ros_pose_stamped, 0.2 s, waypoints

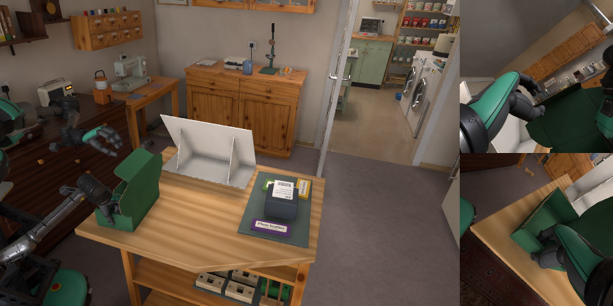R 507 -98 37, 6 -15 -99, 21 97 -14, 4, tips 15 41 123, 23 61 123, 6 59 124, -10 44 55, -22 42 51. L 518 38 252, 78 -39 -49, -46 17 -87, 30, tips 14 -24 124, 24 -69 125, 6 -69 125, -10 -40 66, -21 -39 59. Base. Camera 801 -950 791, 11 86 -49, 99 -11 3
right_pose: {position: {x: 0.5069, y: -0.0984, z: 0.0367}, orientation: {x: 0.104, y: 0.991, z: -0.074, w: 0.038}}
right_gripper: {position: 0.0040}
right_thumb: {thumb_x: 0.0149, thumb_y: 0.0408, thumb_z: 0.1233}
right_index: {index_x: 0.0228, index_y: 0.0607, index_z: 0.1234}
right_middle: {middle_x: 0.0064, middle_y: 0.0589, middle_z: 0.1243}
right_ring: {ring_x: -0.0098, ring_y: 0.0435, ring_z: 0.0546}
right_little: {little_x: -0.0222, little_y: 0.0420, little_z: 0.0512}
left_pose: {position: {x: 0.5176, y: 0.0376, z: 0.2520}, orientation: {x: -0.474, y: 0.720, z: -0.438, w: 0.255}}
left_gripper: {position: 0.0302}
left_thumb: {thumb_x: 0.0144, thumb_y: -0.0241, thumb_z: 0.1242}
left_index: {index_x: 0.0239, index_y: -0.0693, index_z: 0.1251}
left_middle: {middle_x: 0.0060, middle_y: -0.0695, middle_z: 0.1254}
left_ring: {ring_x: -0.0097, ring_y: -0.0401, ring_z: 0.0659}
left_little: {little_x: -0.0211, little_y: -0.0394, little_z: 0.0592}
base: {forward: 0.0000, left: 0.0000, turn_left: 0.000}

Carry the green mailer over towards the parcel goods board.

right_pose: {position: {x: 0.5069, y: -0.0984, z: 0.0387}, orientation: {x: 0.104, y: 0.991, z: -0.072, w: 0.034}}
right_gripper: {position: 0.0003}
right_thumb: {thumb_x: 0.0161, thumb_y: 0.0679, thumb_z: 0.1093}
right_index: {index_x: 0.0211, index_y: 0.0469, index_z: 0.1176}
right_middle: {middle_x: 0.0060, middle_y: 0.0519, middle_z: 0.1219}
right_ring: {ring_x: -0.0098, ring_y: 0.0430, ring_z: 0.0557}
right_little: {little_x: -0.0218, little_y: 0.0421, little_z: 0.0514}
left_pose: {position: {x: 0.5109, y: 0.0685, z: 0.2520}, orientation: {x: -0.476, y: 0.722, z: -0.435, w: 0.252}}
left_gripper: {position: 0.0305}
left_thumb: {thumb_x: 0.0147, thumb_y: -0.0245, thumb_z: 0.1242}
left_index: {index_x: 0.0239, index_y: -0.0692, index_z: 0.1251}
left_middle: {middle_x: 0.0059, middle_y: -0.0699, middle_z: 0.1247}
left_ring: {ring_x: -0.0098, ring_y: -0.0411, ring_z: 0.0658}
left_little: {little_x: -0.0212, little_y: -0.0387, little_z: 0.0599}
